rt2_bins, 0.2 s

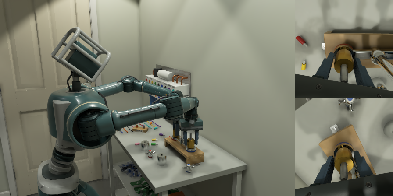R 559 -93 896, 0 -1 -100, -96 27 0, 44. L 558 67 896, -1 0 -100, -21 -98 0, 44. Base. Camera -88 -1172 1444, 35 91 -24, 93 -37 -3

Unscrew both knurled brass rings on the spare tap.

0 128 128 128 128 128 127 152 128 128 128 128 128 128 153 128 128 128
